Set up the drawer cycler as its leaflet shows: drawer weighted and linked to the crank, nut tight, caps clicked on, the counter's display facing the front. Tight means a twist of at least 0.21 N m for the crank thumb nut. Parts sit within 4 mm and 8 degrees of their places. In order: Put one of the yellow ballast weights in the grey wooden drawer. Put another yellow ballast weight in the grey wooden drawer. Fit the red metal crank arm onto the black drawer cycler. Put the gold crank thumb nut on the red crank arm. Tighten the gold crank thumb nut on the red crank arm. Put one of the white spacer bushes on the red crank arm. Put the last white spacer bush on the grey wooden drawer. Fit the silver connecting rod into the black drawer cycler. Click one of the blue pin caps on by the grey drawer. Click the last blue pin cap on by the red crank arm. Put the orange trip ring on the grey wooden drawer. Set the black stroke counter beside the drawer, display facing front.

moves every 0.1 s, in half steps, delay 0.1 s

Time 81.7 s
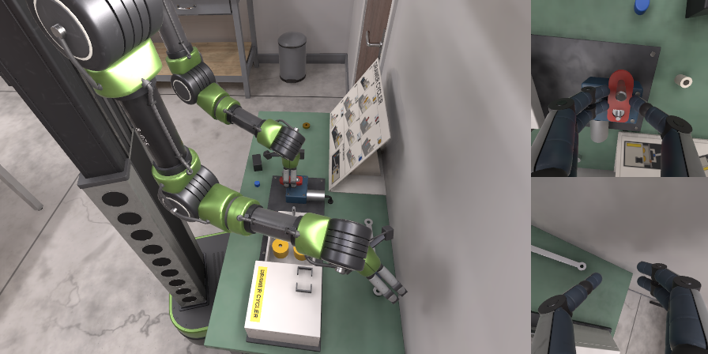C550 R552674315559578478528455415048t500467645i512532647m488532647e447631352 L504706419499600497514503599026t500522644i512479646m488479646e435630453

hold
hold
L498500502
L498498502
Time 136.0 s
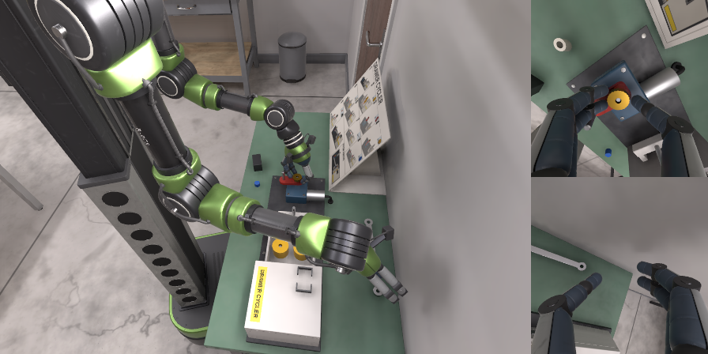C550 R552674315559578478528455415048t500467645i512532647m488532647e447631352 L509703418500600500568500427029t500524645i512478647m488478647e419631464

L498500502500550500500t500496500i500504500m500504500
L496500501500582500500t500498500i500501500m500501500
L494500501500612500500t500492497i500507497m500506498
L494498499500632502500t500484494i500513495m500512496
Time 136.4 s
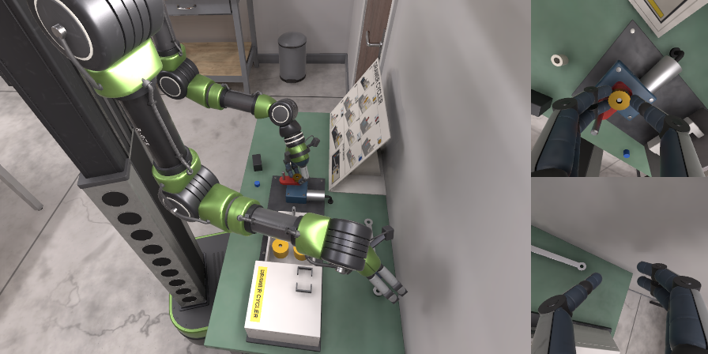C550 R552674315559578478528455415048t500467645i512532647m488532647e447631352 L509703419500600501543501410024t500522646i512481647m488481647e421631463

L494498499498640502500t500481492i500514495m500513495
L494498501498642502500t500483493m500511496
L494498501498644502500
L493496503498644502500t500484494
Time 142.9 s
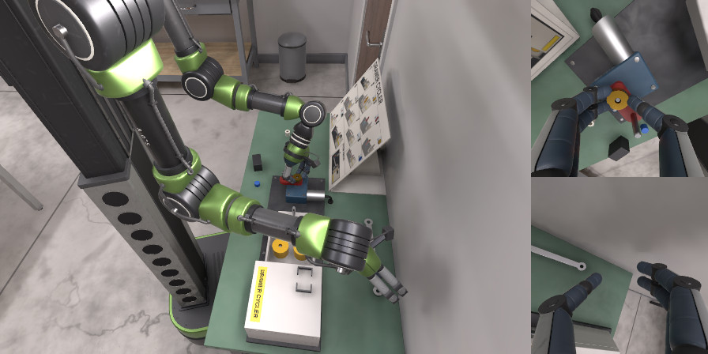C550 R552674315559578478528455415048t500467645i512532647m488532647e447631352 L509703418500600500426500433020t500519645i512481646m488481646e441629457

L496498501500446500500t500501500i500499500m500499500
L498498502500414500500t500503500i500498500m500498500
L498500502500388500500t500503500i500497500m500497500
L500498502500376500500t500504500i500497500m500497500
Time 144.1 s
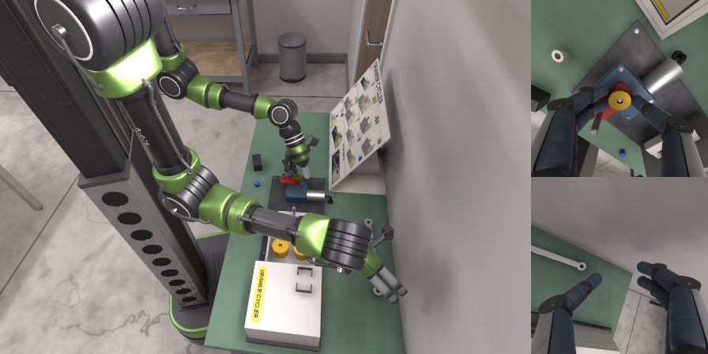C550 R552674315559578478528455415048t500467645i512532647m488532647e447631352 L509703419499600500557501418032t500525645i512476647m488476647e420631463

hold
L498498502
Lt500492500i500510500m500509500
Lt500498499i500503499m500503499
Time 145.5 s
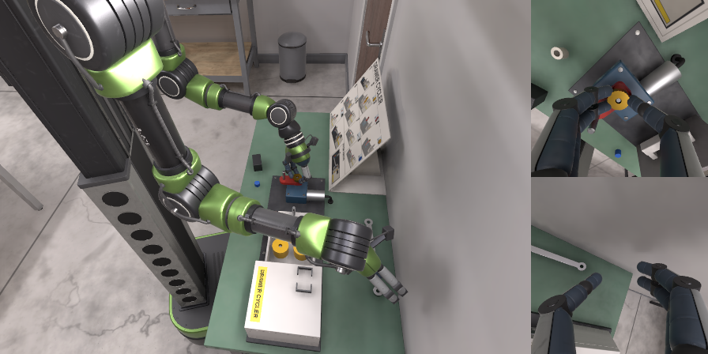C550 R552674315559578478528455415048t500467645i512532647m488532647e447631352 L509703418500600500558500419020t500519644i512482646m488483646e420631464

L496498501500534500500
L496498501500542500500
L496498501498548500500
L496498501498550500500
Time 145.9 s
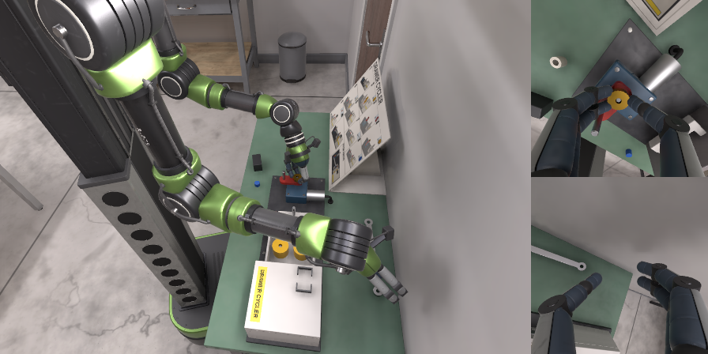C550 R552674315559578478528455415048t500467645i512532647m488532647e447631352 L509703418500600501544501410020t500519644i512482646m488483646e422631463

L496498501498550500500
L496498501500550500500
L496498501500550500500
L496498501500552500500
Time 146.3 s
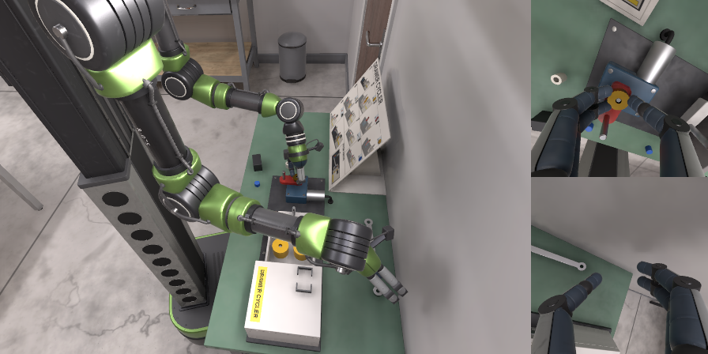C550 R552674315559578478528455415048t500467645i512532647m488532647e447631352 L509703418500600500518500402020t500519644i512482646m488483646e425631462

L496498501500552500500
L496498501500552500500
L494498501500550502500
L496498501500550502500
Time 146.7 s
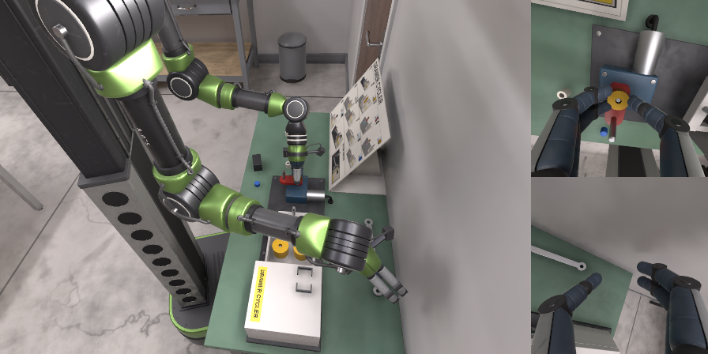C550 R552674315559578478528455415048t500467645i512532647m488532647e447631352 L509703418501600501490501401020t500519644i512482646m488483646e429631461

L496498501498544502500
L498498502498536500500t500479491i500521492
L500498500498526500500
L500498500500520500500i500522491m500514495
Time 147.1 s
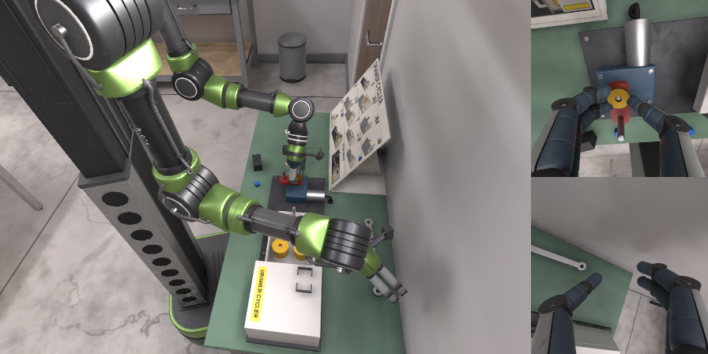C550 R552674315559578478528455415048t500467645i512532647m488532647e447631352 L508703419500600500466500406019t500519644i512481647m488485645e433631459

L500498500500518500500
L500498500500518500500
L500498500500518500500
L500498500500518500500
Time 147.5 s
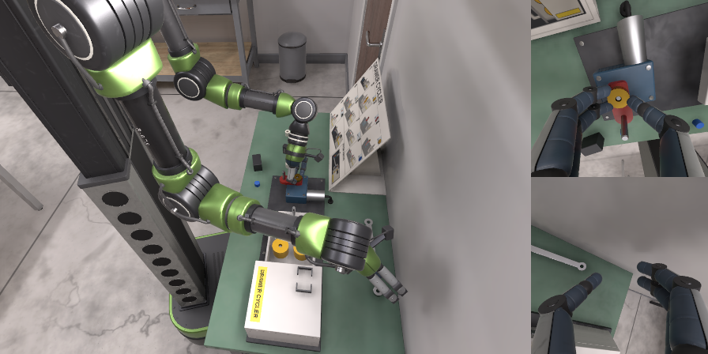C550 R552674315559578478528455415048t500467645i512532647m488532647e447631352 L508703419500600500456500410019t500519644i512481647m488485646e435630459

L500498500500518500500
L500498498500518500500
L500498498500518500500
L500498498500516500500
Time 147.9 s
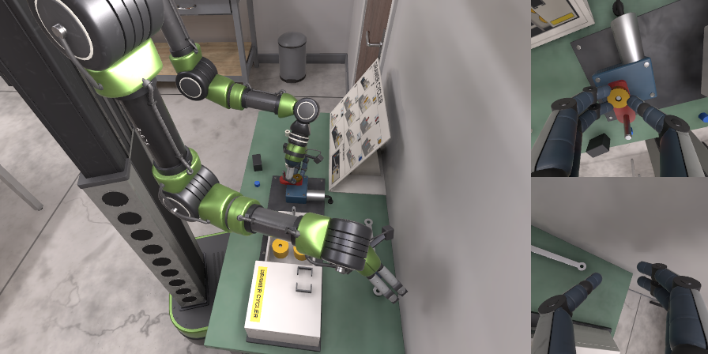C550 R552674315559578478528455415048t500467645i512532647m488532647e447631352 L508703419500600500448500415019t500519644i512481647m488485646e437630458

L500498498500516500500
L500498498500518500500
L500498498500518500500
L498498500500496500500
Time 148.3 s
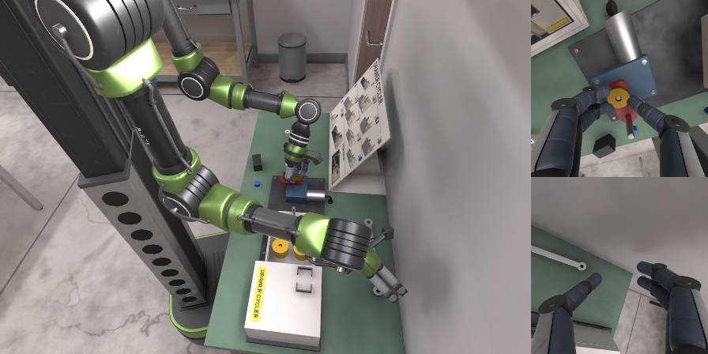C550 R552674315559578478528455415048t500467645i512532647m488532647e447631352 L508703419499600500440500420019t500519644i512480647m488485646e438630458

hold
hold
Li500524490m500512495
hold
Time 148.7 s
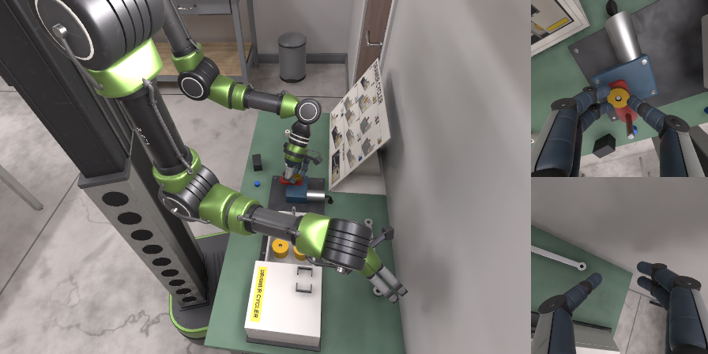C550 R552674315559578478528455415048t500467645i512532647m488532647e447631352 L508703419499600501442500419019t500519644i512480647m488485646e438630458

Lt500487495i500515495m500508497
Lt500498499i500503499m500501499
Lt500501500i500499500m500499500
Lt500502500i500498500m500498500
Lt500503500i500497500m500497500
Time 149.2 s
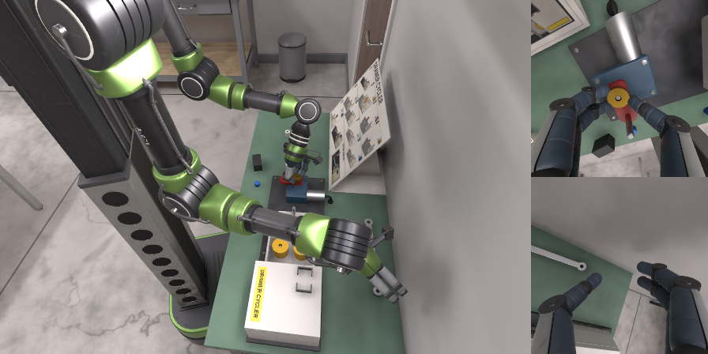C550 R552674315559578478528455415048t500467645i512532647m488532647e447631352 L508703419499600501442500418023t500520644i512478647m488483646e438630458

Lt500506500i500494500m500492500
Lt500514501i500487499m500482500
Lt500511501i500490499
Lt500508501m500491500
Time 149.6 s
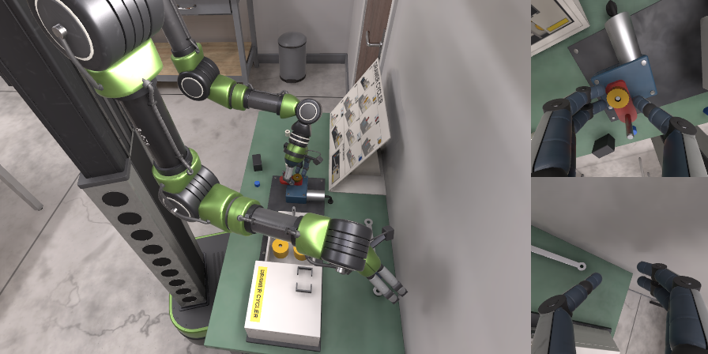C550 R552674315559578478528455415048t500467645i512532647m488532647e447631352 L508703419499600500442500419043t500530645i512469647m488471646e438630458

Li500498500
L498494502
L498482502
L497464506498498498500
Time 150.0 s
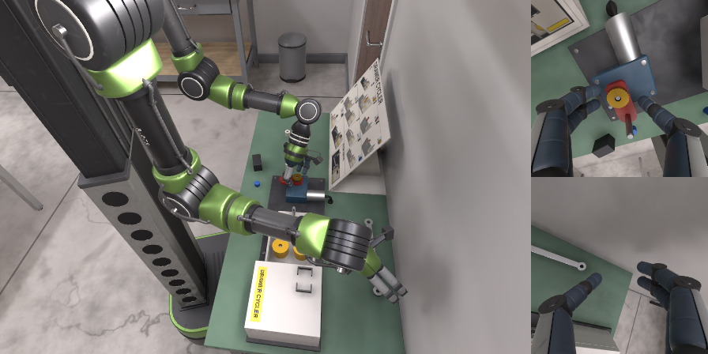C550 R552674315559578478528455415048t500467645i512532647m488532647e447631352 L508703419499600501442500419052t500535645i512466646m488466646e438630458

L494442513497494495500
L487430530494482489500
L476434559486462477500
L463450587480442466500
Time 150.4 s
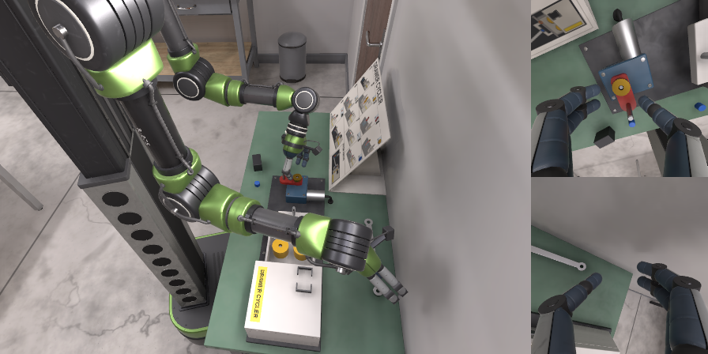C550 R552674315559578478528455415048t500467645i512532647m488532647e447631352 L508694421503600498446500416052t500535645i512466646m488466646e434631459

L453470607475428457500
L449492617471422454500
L452522613473422455500
L460550599477432459500
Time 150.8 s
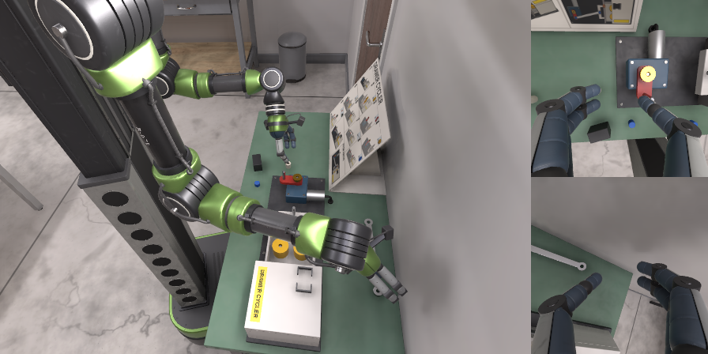C550 R552674315559578478528455415048t500467645i512532647m488532647e447631352 L502690437527596490481495402052t500535645i512466646m488466646e408630464

L472576570487452471500
L483584542493472483500
L491576519
L496558510
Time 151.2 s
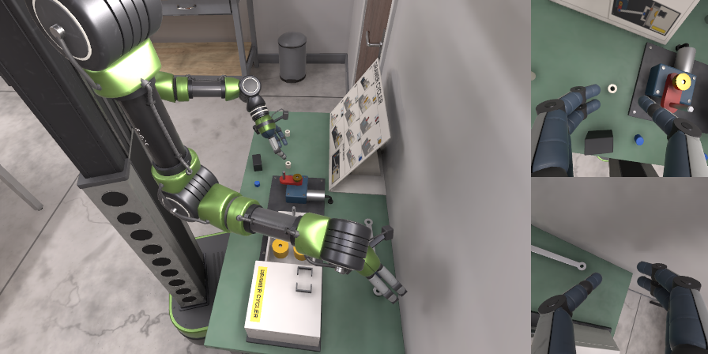C550 R552674315559578478528455415048t500467645i512532647m488532647e447631352 L498700448543590491505487401052t500535645i512466646m488466646e392626459

L497536504
L498520502500498498500
hold
L498504500
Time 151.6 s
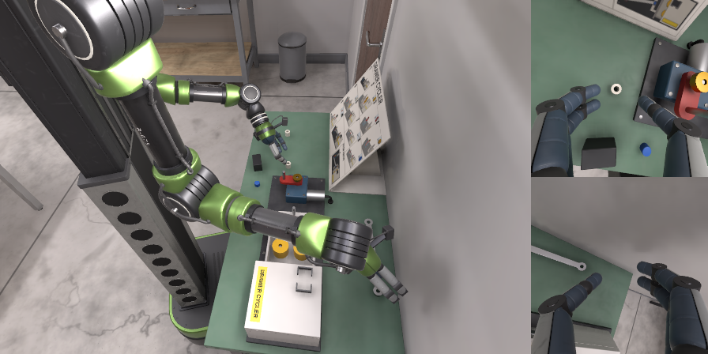C550 R552674315559578478528455415048t500467645i512532647m488532647e447631352 L498707448545589491506487401052t500535645i512466646m488466646e393627458

hold
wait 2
L498500502
Lt500498500i500502500m500502500
L502506500502500511500t500495500i500505500m500505500
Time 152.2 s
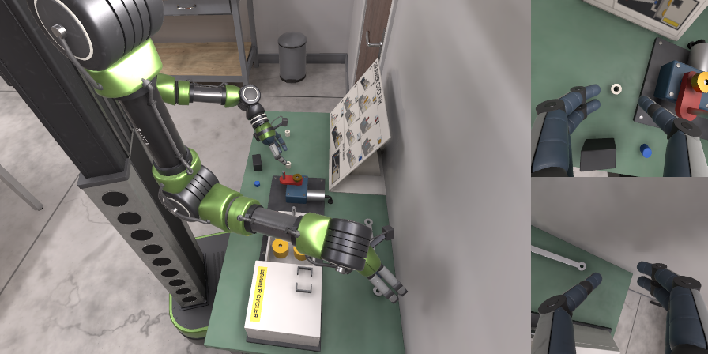C550 R552674315559578478528455415048t500467645i512532647m488532647e447631352 L498707448545589491507487401052t500535645i512466646m488466646e393627458

L508512499504500523500
L517522497508500538500t500495500i500505500m500505500
L521530498510500548500t500495500i500505500m500504500
L521532496511500551500t500495500i500505500m500505500
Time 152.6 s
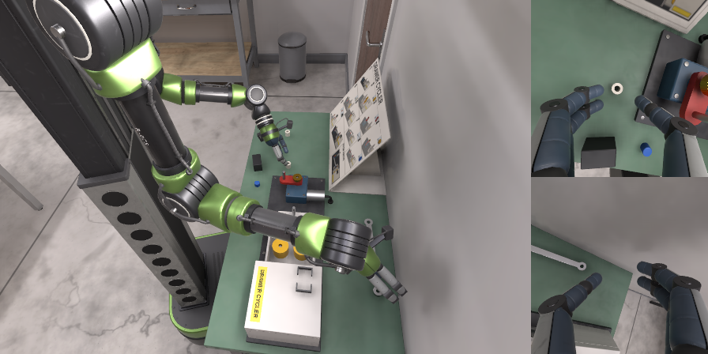C550 R552674315559578478528455415048t500467645i512532647m488532647e447631352 L499710448533594494508490401041t500529646i512471646m488471646e397628460

L521530498509500550500t500495500i500505500m500504500
L516530499509500542500t500495500i500505500m500504500
L513532498506500534500t500495500i500505500m500504500
L506528499504500521500t500495500i500505500m500504500
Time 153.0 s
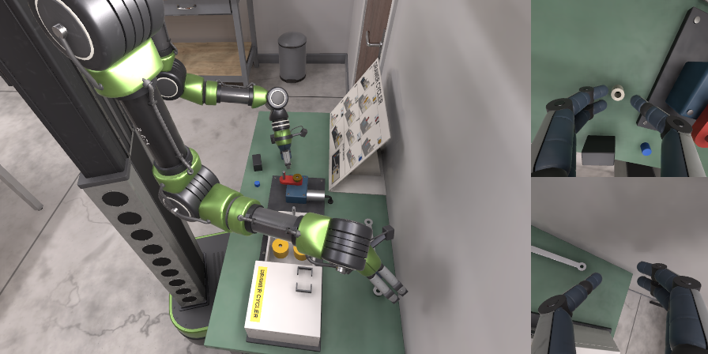C550 R552674315559578478528455415048t500467645i512532647m488532647e447631352 L502715448507600499509498400030t500523645i512477646m488476646e413631462

L502522500t500495500i500505500m500504500
L500514500t500495500i500505500m500504500
Lt500495500i500505500m500504500
Lt500495500i500505500m500504500
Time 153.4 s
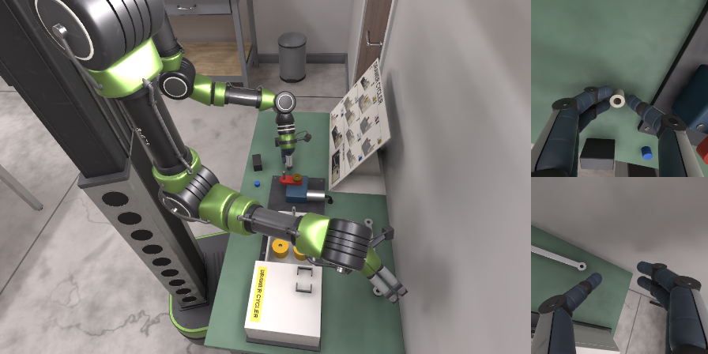C550 R552674315559578478528455415048t500467645i512532647m488532647e447631352 L502719448500600500509500400018t500517645i512483646m488481646e420631463

L498500500500500500500t500495500i500505500m500504500
Lt500500499i500501500m500504500
Lt500501500i500500499m500504501
Lm500505500
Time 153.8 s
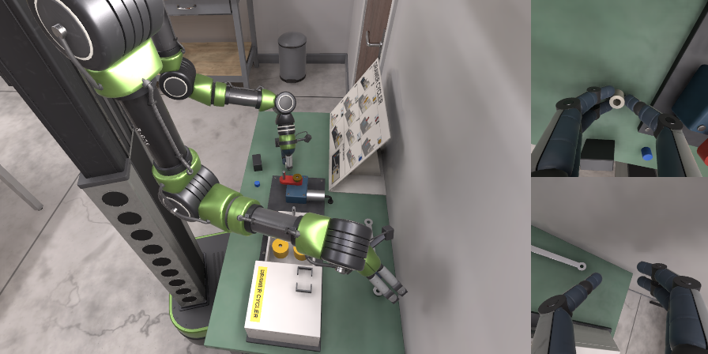C550 R552674315559578478528455415048t500467645i512532647m488532647e447631352 L502719448500600500509500400013t500515646i512485647m488485646e421631463

Lt500494498i500504499m500501499
Lt500489496i500508498m500503498
Lt500489496i500508498m500503498
Lm500505498
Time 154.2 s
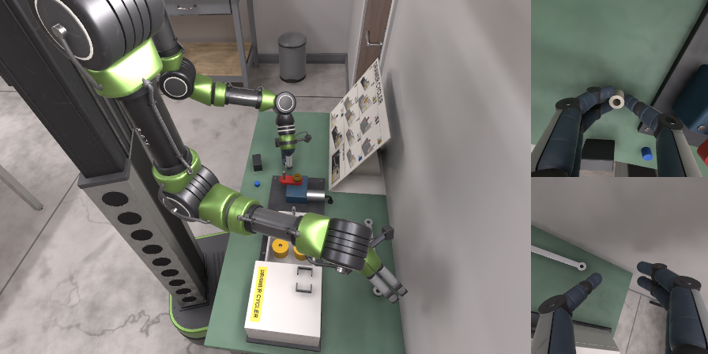C550 R552674315559578478528455415048t500467645i512532647m488532647e447631352 L502719448500600500509500400010t500513645i512485647m488486646e421631463

Lt500492497i500509497m500506498
hold
L500498500i500510497
hold
hold
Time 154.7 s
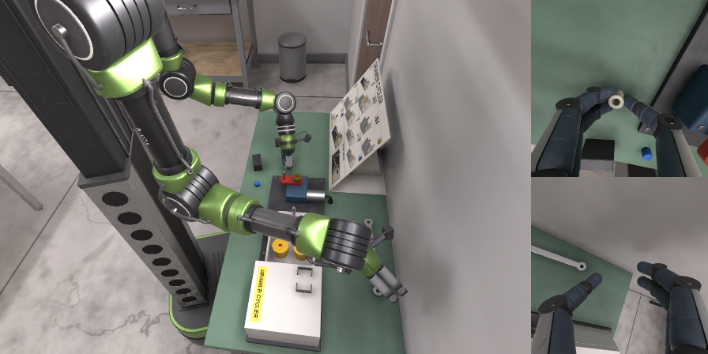C550 R552674315559578478528455415048t500467645i512532647m488532647e447631352 L502719448500600500509500400010t500512645i512485647m488486646e421631463

Lt500491496i500510496m500506497
hold
Li500511496
L498494500m500507498
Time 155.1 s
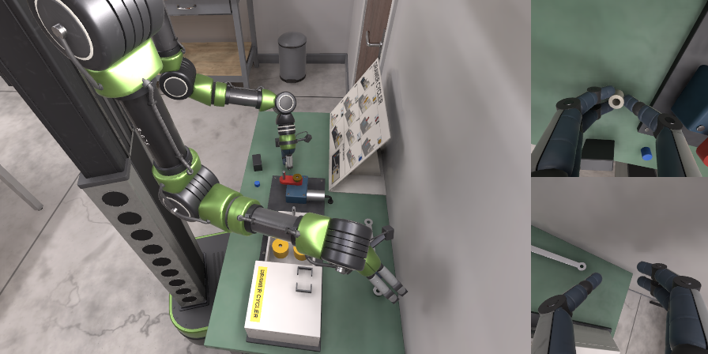C550 R552674315559578478528455415048t500467645i512532647m488532647e447631352 L503719447500600500509500400010t500512645i512485647m488486646e421631463

L498482500t500490496
L498462502
L498440502i500512495
L496418501m500507497
